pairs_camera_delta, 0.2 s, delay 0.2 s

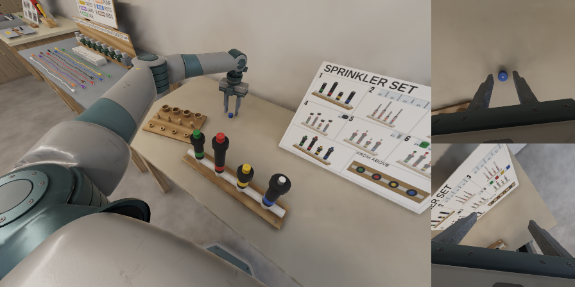R 566 -87 270, 0 64 77, 9 77 -64, 128. L 82 -168 839, 0 64 77, 88 36 -30, 48. Base. Camera 572, 0 -64 -77

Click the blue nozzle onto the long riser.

R: position x=+0 y=+0 z=+0 rotation rx=+0.1 ry=+0.0 rz=+0.0 | L: position x=+0 y=+12 z=+14 rotation rx=+0.1 ry=+0.0 rz=+0.0 | base forward=+0 left=+0 turn_left=+0.0
